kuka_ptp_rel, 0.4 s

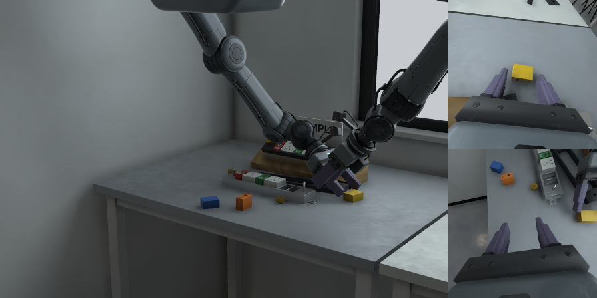R joints 57 58 -129 111 -7 2 -155, 206 -159 116, -8 66 -75, 99 12 0, 55. L joints 25 -9 3 20 -57 -31 124, 398 -89 29, -6 -82 -57, -100 8 0, 61. Torso joints 587. Base. Camera -1069 -1120 611, 67 69 -26, 72 -70 -1

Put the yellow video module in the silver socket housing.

L: PTP_REL {A1 3.42, A2 -0.72, A3 6.53, A4 -8.67, A5 4.70, A6 -2.02, A7 -9.59}
L: GRIP(33.7)
